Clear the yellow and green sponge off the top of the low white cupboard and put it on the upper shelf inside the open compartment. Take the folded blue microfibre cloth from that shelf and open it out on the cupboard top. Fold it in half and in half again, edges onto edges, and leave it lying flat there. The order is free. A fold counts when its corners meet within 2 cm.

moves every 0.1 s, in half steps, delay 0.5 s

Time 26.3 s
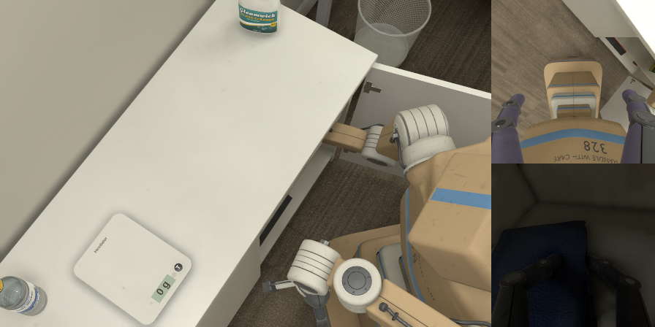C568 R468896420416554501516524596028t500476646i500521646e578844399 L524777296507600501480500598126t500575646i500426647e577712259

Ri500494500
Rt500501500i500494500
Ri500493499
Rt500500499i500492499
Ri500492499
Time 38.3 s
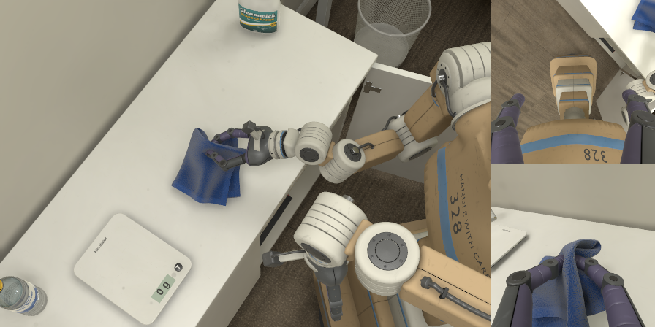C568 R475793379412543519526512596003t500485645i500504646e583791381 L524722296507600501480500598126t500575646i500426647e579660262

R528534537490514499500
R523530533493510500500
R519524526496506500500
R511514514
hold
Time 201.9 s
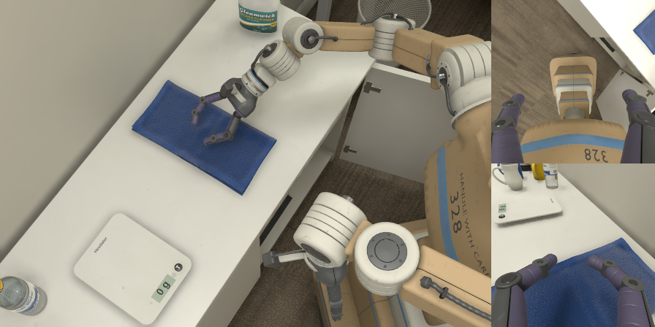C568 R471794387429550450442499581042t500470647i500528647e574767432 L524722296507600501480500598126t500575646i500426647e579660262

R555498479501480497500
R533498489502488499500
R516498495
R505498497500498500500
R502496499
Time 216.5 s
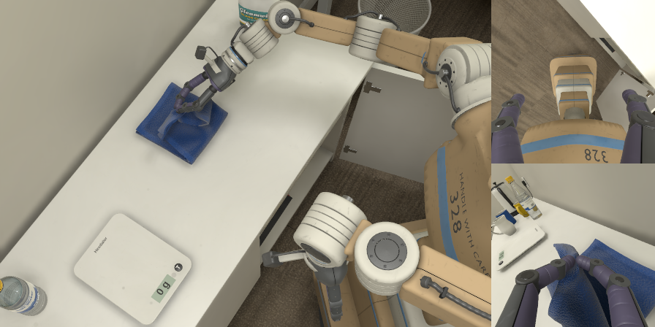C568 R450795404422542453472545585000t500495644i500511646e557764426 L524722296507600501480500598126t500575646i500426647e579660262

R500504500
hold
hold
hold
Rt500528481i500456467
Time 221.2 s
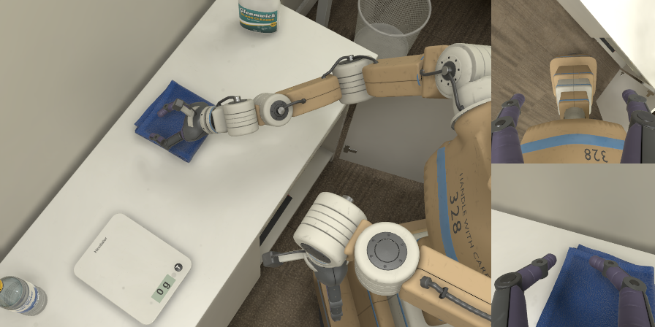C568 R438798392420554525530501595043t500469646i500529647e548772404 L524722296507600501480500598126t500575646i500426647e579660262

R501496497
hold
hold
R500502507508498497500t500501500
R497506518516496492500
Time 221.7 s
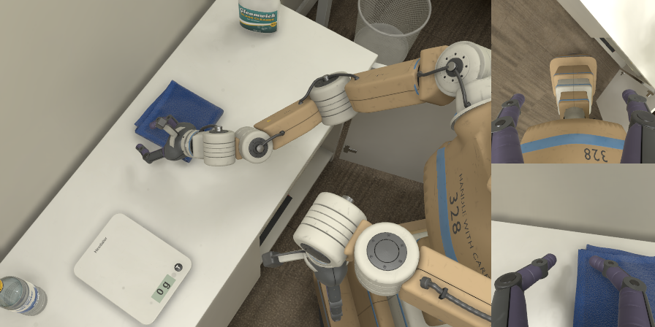C568 R434801388426556537544500590043t500469646i500529647e539768394 L524722296507600501480500598126t500575646i500426647e580660262

R496512527526494488500
R494516532531492485500
R495522529526492488500
R498530520519494493500
R501532509510496496500
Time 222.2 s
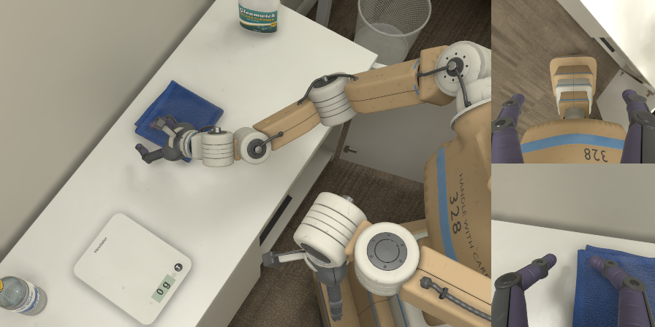C568 R433802390426556539543494590043t500470646i500529647e538767394 L524722296507600501480500598126t500575646i500426647e579660262

R502526503
R504514500
R503504498500500500500
R503496498
hold
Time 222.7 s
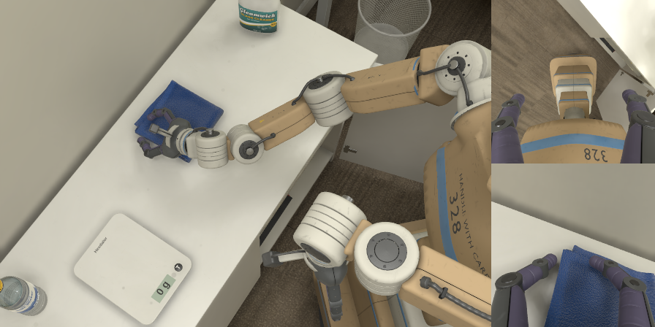C568 R431809396429554546536473589042t500470646i500529647e536765391 L524722296507600501480500598126t500575646i500426647e580660262

Rt500506500i500495500
hold
Rt500506500i500495500
Rt500506500i500495500
Rt500506500i500495500
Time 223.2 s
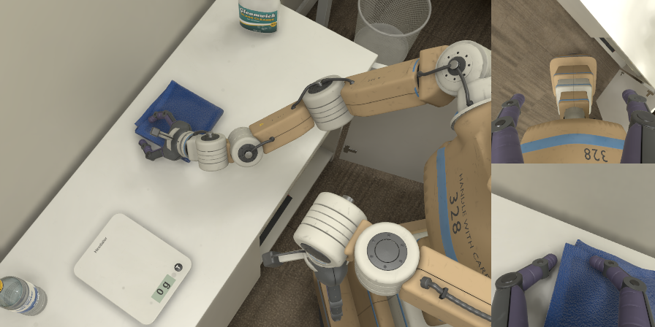C568 R431812396429554545536473589043t500470646i500530647e536765390 L524722296507600501480500598126t500575646i500426647e580660262

Rt500506500i500494500
Rt500506500i500494500
Rt500506500i500494500
Rt500506500i500494500
Rt500506499i500494499
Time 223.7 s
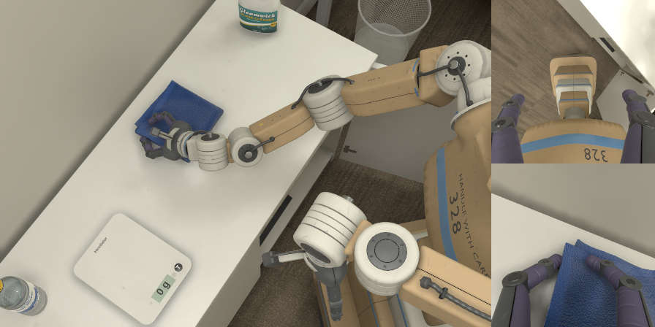C568 R432812396429554546536473589026t500480646i500523647e536765390 L524722296507600501480500598126t500575646i500426647e579660262

Rt500506499i500493499
Rt500506499i500493499
Rt500505500
Rt500505500i500493499
Rt500506499i500497499
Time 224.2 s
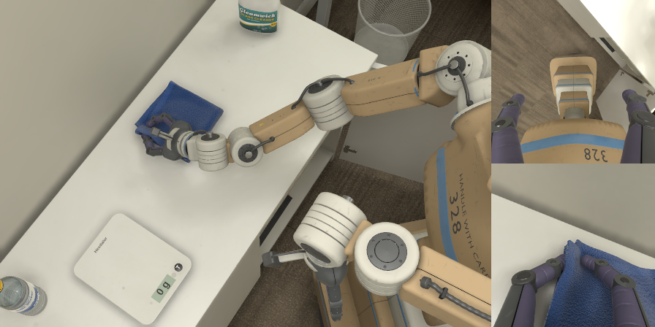C568 R432812396429554546536473589011t500489646i500517647e536765390 L524722296507600501480500598126t500575646i500426647e579660262

Rt500508496i500488495
Rt500521488i500469483
Rt500530479i500454468
Rt500533476i500451463
Ri500452464
Rt500532477
hold
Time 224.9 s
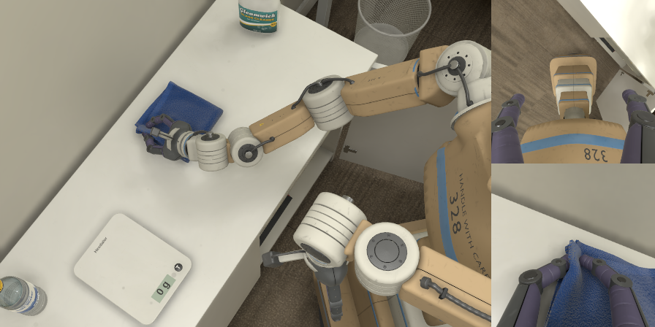C568 R432812396429554545536473589004t500494647i500515648e536765390 L524722296507600501480500598126t500575646i500426647e579660262

hold
R506482501503500498500
R508468502506500498500
R510460501506500498500
R512458500506500498500e496488519
R510460501506500498500
R508464502506500498500
R506478501
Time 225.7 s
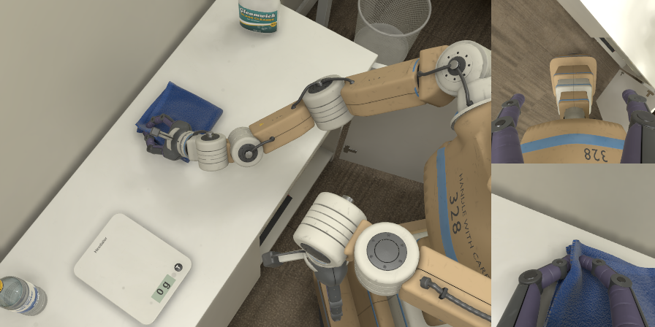C568 R432810396430554546536471589001t500496646i500514647e536765392 L524722296507600501480500598126t500575646i500426647e579660262

hold
hold
hold
hold
R500504496502500499500
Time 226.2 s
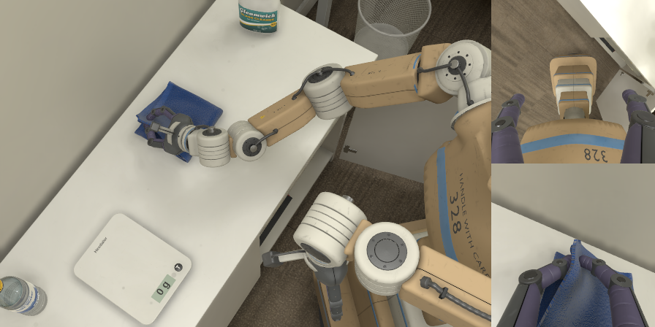C568 R434801397430552549535466587001t500496646i500514647e535763396 L524722296507600501480500598126t500575646i500426647e579660262

R497514495503500498500
R494522494
R494522494504500500500
R494522494
R495516496502500499500
R498508497
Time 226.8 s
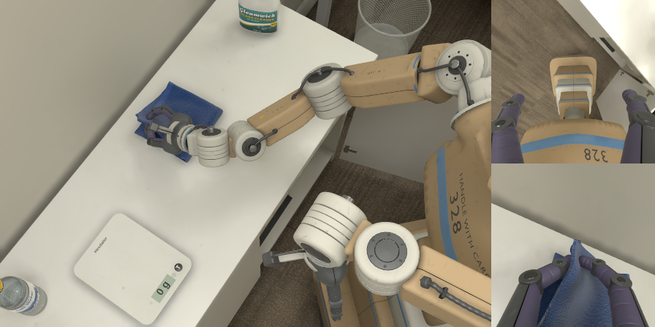C568 R433803397431552550535465587001t500496646i500514647e535763394 L524722296507600501480500598126t500575646i500426647e580660262

hold
hold
hold
hold
Rt500531478i500453465
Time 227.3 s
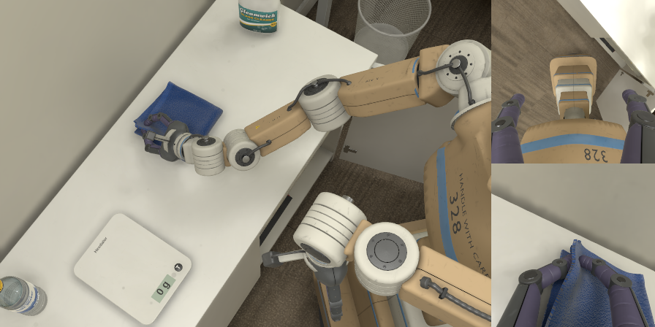C568 R431808396431552551535463586001t500496646i500514647e533762388 L524722296507600501480500598126t500575646i500426647e580660262

Rt500518487i500465478
R504494500t500491498i500496495
Rt500471501i500520500
Rt500469501i500526501
Rt500475501i500525502
Rt500491500i500511500
Rt500499500i500502500
Rt500502500
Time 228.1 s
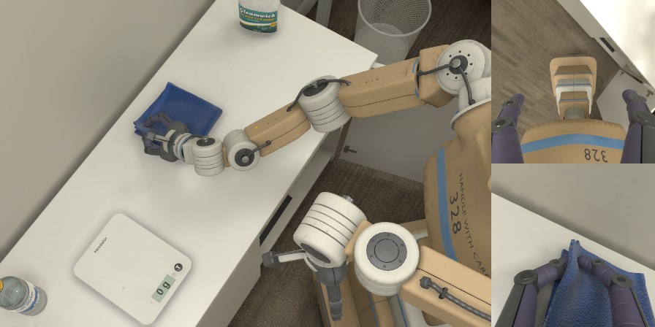C568 R431808396431552551535463586013t500484645i500514645e533762388 L524722296507600501480500598126t500575646i500426647e579660262

R503494498
R502492496
R500492493
R499492491
R497490488
R495488484
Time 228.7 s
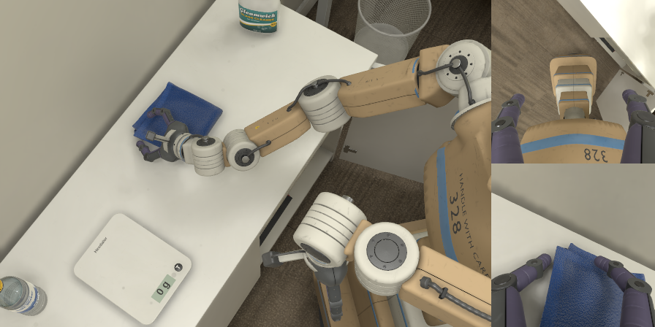C568 R431808396431552551535463586056t500463646i500536647e533762388 L524722296507600501480500598126t500575646i500426647e579660262

R488484474504502500500
R485480462508504497500
R485478457510504496500e472448411
R488480455507502496500e470436427
R497480476505502497500e478446457
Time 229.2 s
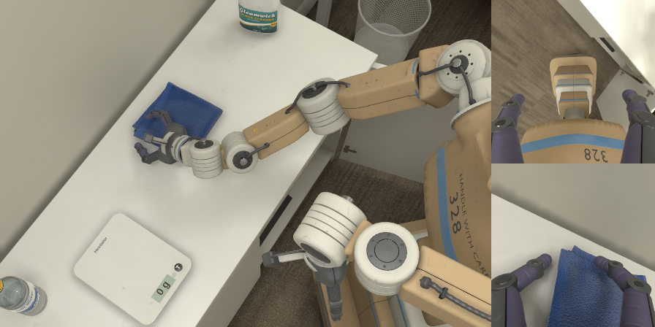C568 R429807393431552551535463586056t500463646i500536647e532761385 L524722296507600501480500598126t500575646i500426647e580660262

R507484503502504499500e490474485
R508492505500502500500e497492495
Re499498498
hold
Rt500502500i500497500
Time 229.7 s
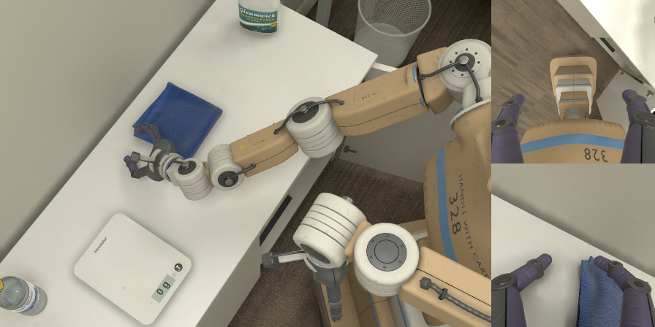C568 R425803384434550556536456582056t500463646i500536647e525749369 L524722296507600501480500598126t500575646i500426647e580660262

R511498502496498500500t500512500i500488500
R517498508490496504500t500512500i500488500e508532580
R526494519481494507500t500502499i500497499e519546609
R532490525475492509500t500511497i500482495e534544613
R534490528471490511500t500502499i500497499e542540604
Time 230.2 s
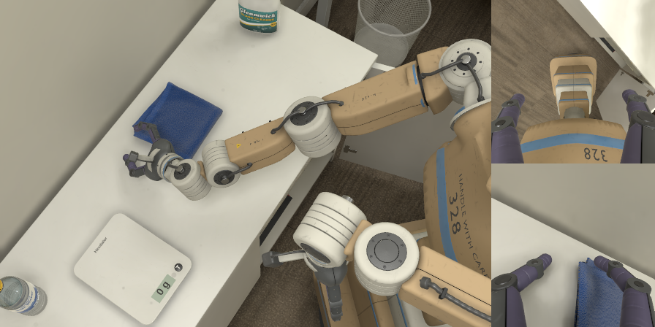C568 R425803385434550557537456582055t500464646i500535647e525748368 L524722296507600501480500598126t500575646i500426647e580660262

R533490526473490513500t500513497i500482495e548538583
R526490522479492511500t500498502i500505502e541530557
R517492515485494507500
R510494508
hold
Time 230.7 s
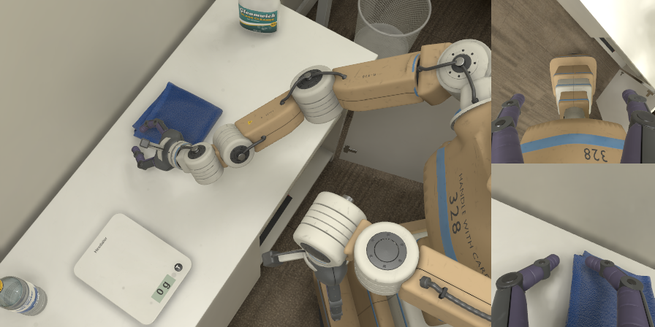C568 R431803389428555543534473590023t500478644i500518644e532758396 L524722296507600501480500598126t500575646i500426647e580660262

hold
R500498500506500498500
R497500499512500497500
R492502498520498494500
R487502499526496493500
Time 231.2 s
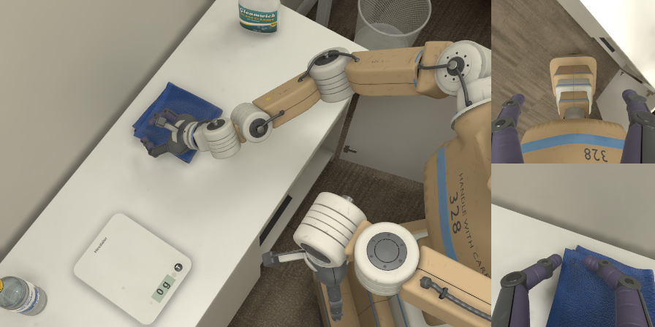C568 R434802392424556533531486594029t500477646i500522646e538763405 L524722296507600501480500598126t500575646i500426647e579660262

R488504500528496492500
R489506502528498492500
R493514500520498494500
R496522498512498497500
R500524500
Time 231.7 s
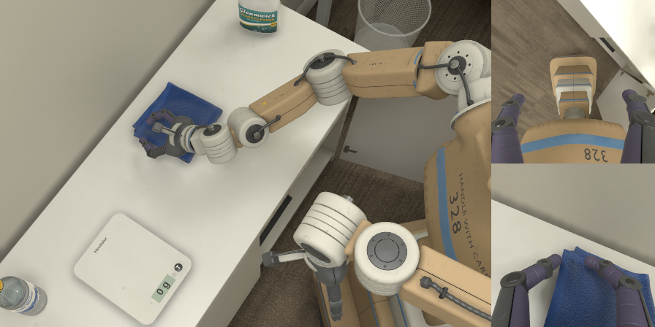C568 R432803393425554540529472592030t500476646i500523646e535760401 L524722296507600501480500598126t500575646i500426647e579660262

R502520499
R504510500
hold
R504496500
hold
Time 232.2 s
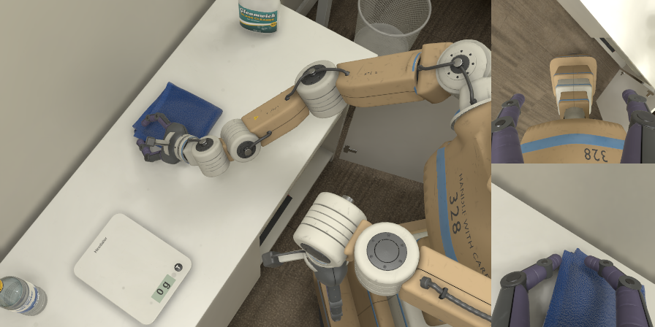C568 R430808393427550547525457586030t500476646i500523646e532759393 L524722296507600501480500598126t500575646i500426647e580660262

Rt500506500i500496500
hold
Rt500506500i500496501
Rt500506500i500496500
Rt500506500i500495500
Rt500506500i500494500
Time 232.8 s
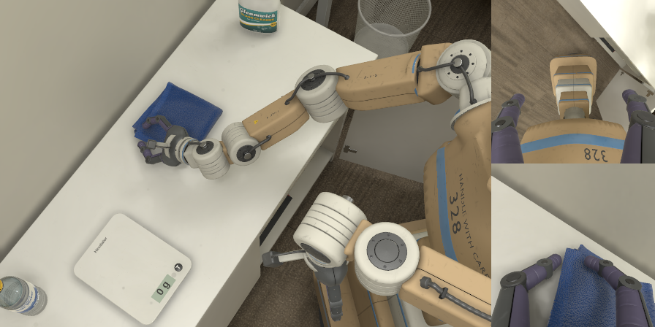C568 R430810393427550546525457587028t500478646i500522646e532760392 L524722296507600501480500598126t500575646i500426647e580660262

Rt500506500i500495500
Rt500506500i500495500
Rt500506500i500494500
Rt500506500i500494500
Rt500507499i500493499
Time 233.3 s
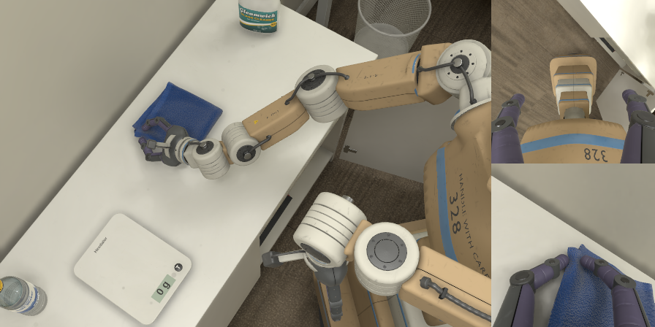C568 R430810393427550546525457587011t500488646i500515647e532760392 L524722296507600501480500598126t500575646i500426647e580660262

Rt500505498i500496498
Rt500517492i500477489
Rt500528482i500460474
Rt500536474i500450461
hold
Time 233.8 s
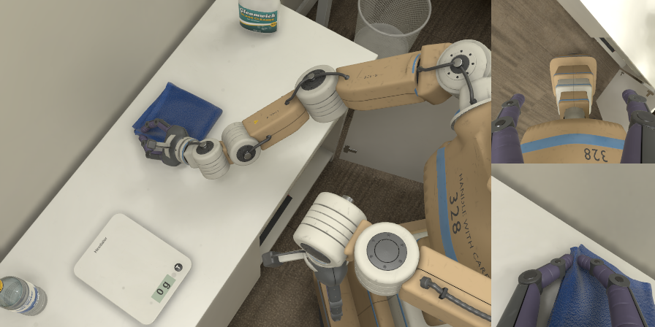C568 R430810393427550546525457587003t500493648i500513648e532760392 L524722296507600501480500598126t500575646i500426647e580660262

Ri500451462
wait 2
R513482506
R524468511
R530458517
R530458517
R527460516e509490540
R523466514
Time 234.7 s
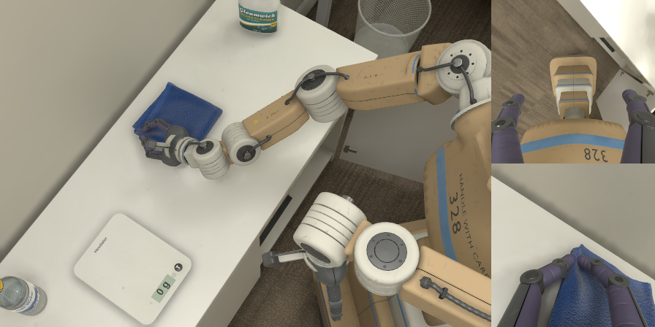C568 R431809393427550547525457587000t500495647i500512647e532760394 L523722296507600501480500598126t500575646i500426647e580660262

R514478508
hold
R502494499
hold
R502496499
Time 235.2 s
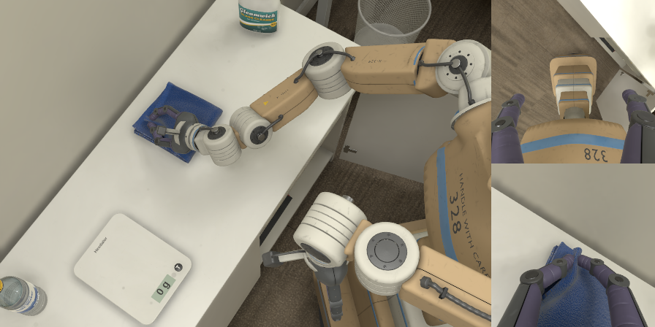C568 R437800398427550546525457587000t500495647i500512647e536758407 L524722296507600501480500598126t500575646i500426647e579660262

R491506501500504500500
R479514501500508500500
R476518499500508500500
R479520497502506499500
R483520496501506502500
R486520497
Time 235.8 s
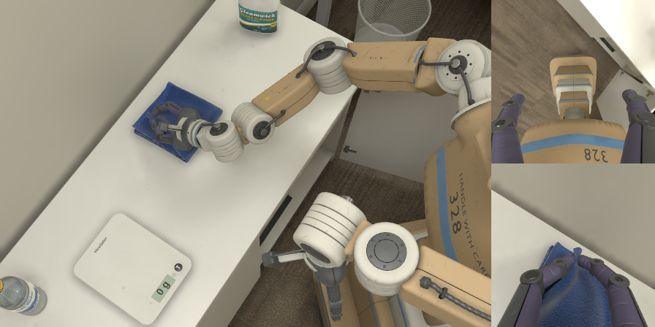C568 R437799398427550547526457587000t500495647i500512647e536758407 L524722296507600501480500598126t500575646i500426647e579660262

R488520496500504500500
R491520496500504500500
hold
R502500499
hold
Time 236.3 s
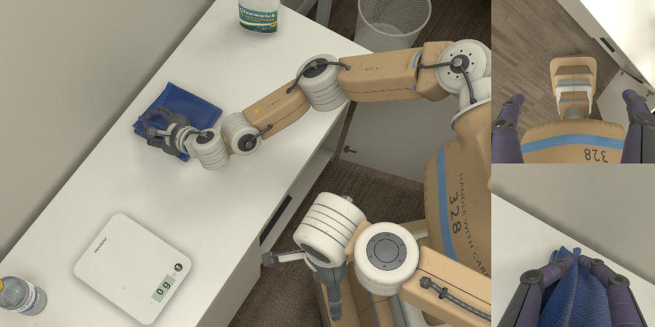C568 R431806398430550552531457584000t500495647i500512647e531758395 L524722296507600501480500598126t500575646i500426647e580660262

hold
R503494498
hold
hold
R504494500
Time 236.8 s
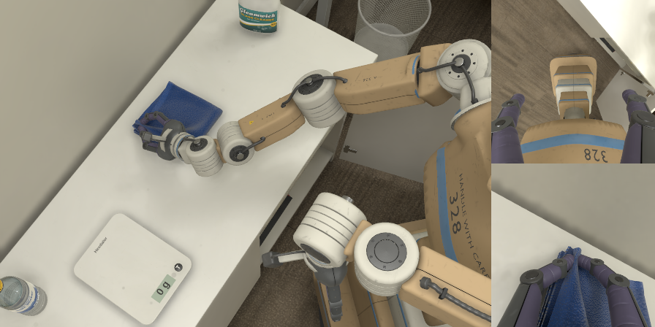C568 R429810398431550553533457584000t500495647i500512647e530758389 L524722296507600501480500598126t500575646i500426647e580660262

hold
R504494500
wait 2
R504494500494500502500
R504494500487502506500
R504494502479502508500
R504494502471502511500
R504494502468500513500
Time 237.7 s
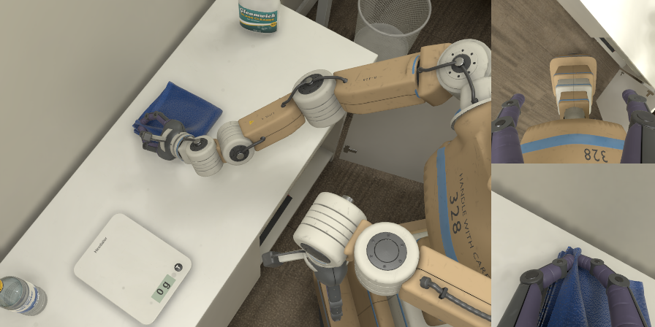C568 R429809398431550553533457584000t500495647i500512647e530758389 L524722296507600501480500598126t500575646i500426647e580660262

R504494502467502516500
R504492502467502516500
R503492501468502513500
R502494503470502512500e521522510
R503494501473502513500
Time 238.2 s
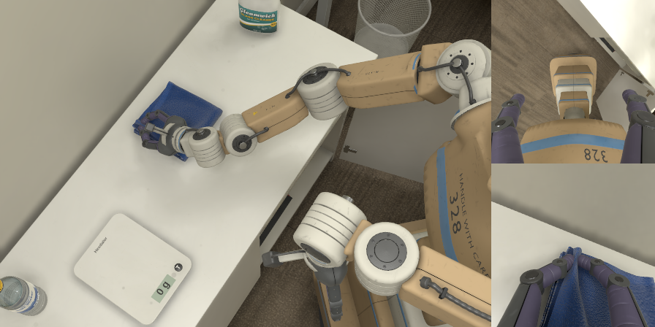C568 R429809398428555543537478590000t500495647i500512647e534761396 L524722296507600501480500598126t500575646i500426647e580660262

R503494501480500510500
R503494501487500506500
R503496501
hold
hold
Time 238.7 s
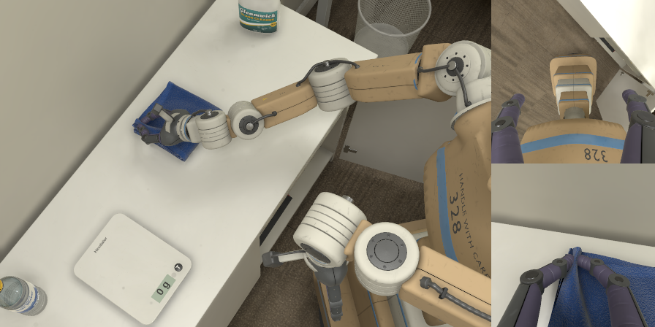C568 R429809399422556529540508591000t500495647i500512647e540766401 L524722296507600501480500598126t500575646i500426647e579660262

hold
hold
R502498499
hold
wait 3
Rt500527481i500459472
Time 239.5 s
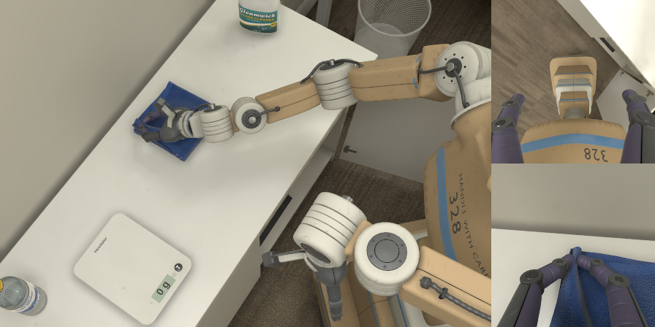C568 R429809399421555526539514591000t500495647i500512647e541767402 L524722296507600501480500598126t500575646i500426647e579660262

Rt500503493i500484490
Rt500479499i500513499
Rt500474500i500522501
Rt500474501i500527502
Rt500488500i500515501
Rt500498500i500505500
hold
R504494500
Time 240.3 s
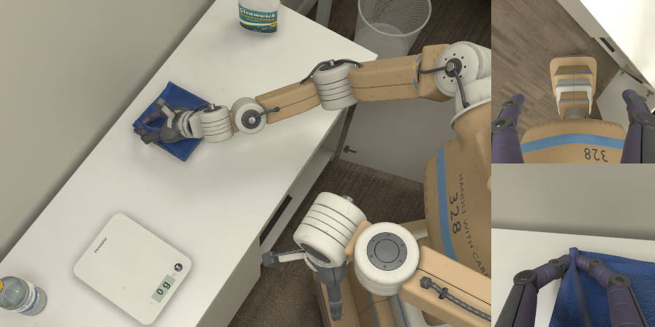C568 R429809399421555526539514591013t500483645i500513645e541767402 L524722296507600501480500598126t500575646i500426647e579660262

R504492500
R502488499
R502484499
R506480494504500500500
R512480485511500495500
R517476475521498492500
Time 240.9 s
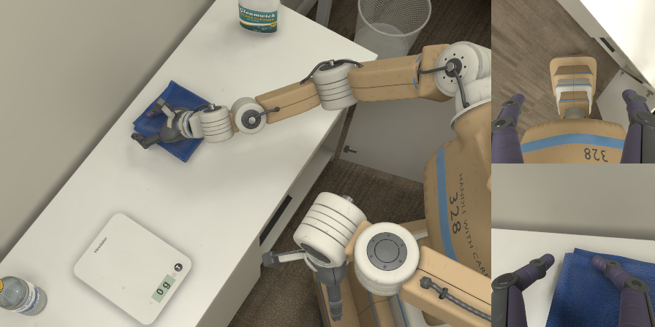C568 R429809399421555526539514591049t500467646i500532647e541767402 L524722296507600501480500598126t500575646i500426647e579660262

R520470468527498490500
R518472469525498491500
R515480479519500493500
R511486488511500495500
R506492494
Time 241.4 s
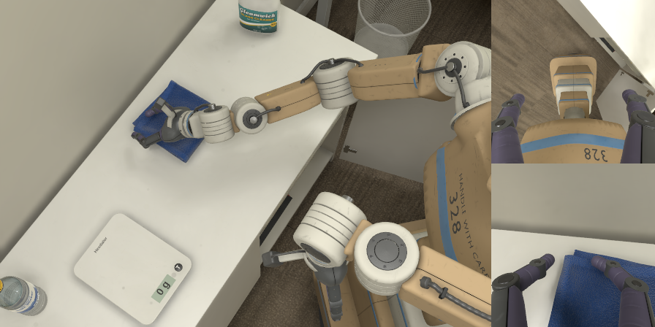C568 R430805397422556528539508592049t500467646i500532647e540766402 L524722296507600501480500598126t500575646i500426647e579660262

hold
hold
R500498496506498498500t500498500i500502500
R497498492511494495500t500493500i500507500
R491500486519492493500
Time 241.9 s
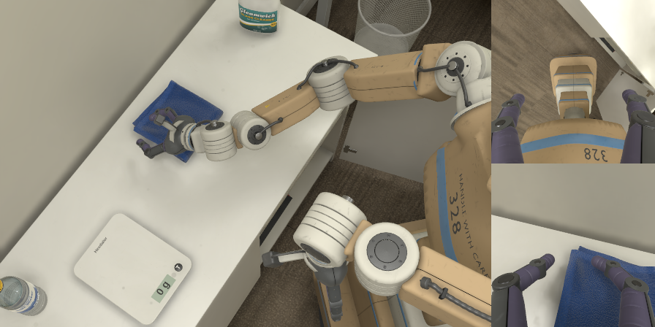C568 R434801392425555537538490592049t500467646i500532647e538764401 L524722296507600501480500598126t500575646i500426647e579660262

R490504485526490493500
R488504481531488492500i500502500
R489504483530486491500
R489502483530486491500
R490502485526488493500
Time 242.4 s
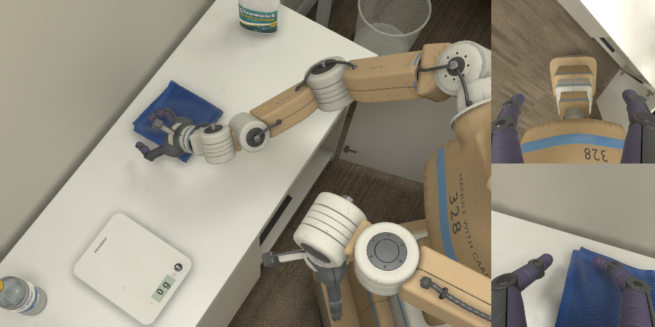C568 R432801391426555539535482592059t500462646i500537647e536763399 L524722296507600501480500598126t500575646i500426647e579660262

R494500487518492495500
R497498492511496495500
R501498497505498497500
R502496499
hold
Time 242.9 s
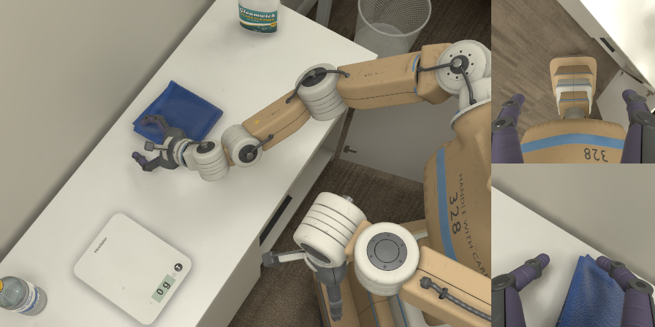C568 R429803387425549544522455587062t500460646i500539647e531759392 L524722296507600501480500598126t500575646i500426647e580660262

hold
R513494483504502500500
R521492466509504499500
R526490455511506498500
R525492453511508498500
R523492457509508499500
